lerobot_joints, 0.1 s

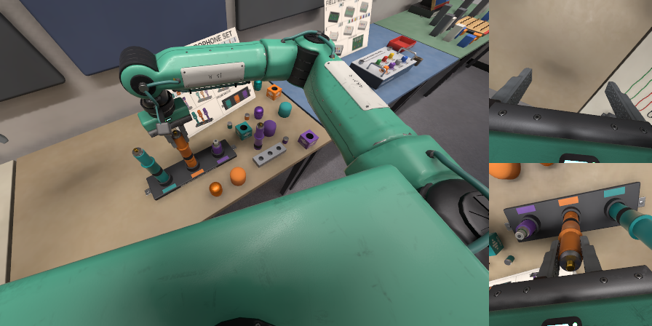R joints 89 9 -85 102 -90 96 -102, 471 77 174, 0 -1 -100, -27 96 -1, 29. L joints 99 80 -75 113 -78 112 -107, 447 460 298, -1 0 -100, -60 80 1, 110. Torso joints 593. Base. Camera 117 -18 568, 48 -15 -86, -30 -95 0
{"right_j1.pos": 89.2, "right_j2.pos": 9.0, "right_j3.pos": -84.6, "right_j4.pos": 102.2, "right_j5.pos": -89.9, "right_j6.pos": 95.6, "right_j7.pos": -102.5, "right_grip.pos": 26, "left_j1.pos": 99.0, "left_j2.pos": 80.3, "left_j3.pos": -75.2, "left_j4.pos": 113.5, "left_j5.pos": -78.5, "left_j6.pos": 111.5, "left_j7.pos": -107.2, "left_grip.pos": 100, "t1.pos": 593.0, "forward.pos": 0.0, "left.pos": 0.0, "turn_left.pos": 0.0}

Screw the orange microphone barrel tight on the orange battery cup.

{"right_j1.pos": 88.7, "right_j2.pos": 8.9, "right_j3.pos": -85.0, "right_j4.pos": 101.9, "right_j5.pos": -90.3, "right_j6.pos": 95.4, "right_j7.pos": -75.7, "right_grip.pos": 17, "left_j1.pos": 99.1, "left_j2.pos": 80.1, "left_j3.pos": -75.2, "left_j4.pos": 113.3, "left_j5.pos": -78.5, "left_j6.pos": 111.6, "left_j7.pos": -107.3, "left_grip.pos": 100, "t1.pos": 592.2, "forward.pos": 0.0, "left.pos": 0.0, "turn_left.pos": 0.0}
